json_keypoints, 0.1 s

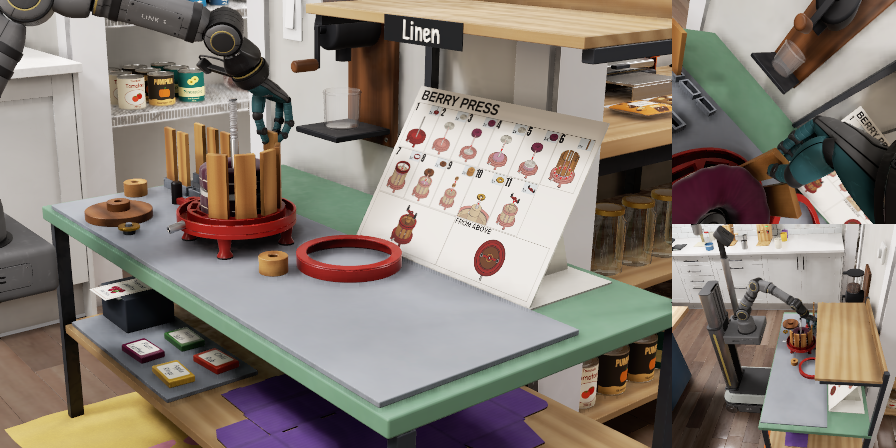R 566 -136 187, -4 -1 -100, 100 4 -4, 7, tips 13 27 104, 18 47 105, 3 47 105. Base. Camera -362 -1557 558, 57 76 -30, 80 -60 0
{"arm": {"points": [570.4, -135.4, 307.3, 552.7, -136.7, 187.8, 579.7, -135.6, 186.9], "thumb": [12.9, 27.2, 104.2], "index": [17.5, 46.9, 105.4], "middle": [3.4, 46.6, 105.1]}, "base": [0.0, 0.0, 0.000]}

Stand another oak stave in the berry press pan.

{"arm": {"points": [569.5, -135.7, 299.0, 555.3, -136.9, 179.5, 575.3, -136.1, 178.8], "thumb": [13.4, 31.5, 103.4], "index": [17.4, 44.8, 104.8], "middle": [3.4, 45.5, 104.7]}, "base": [0.0, 0.2, 0.000]}
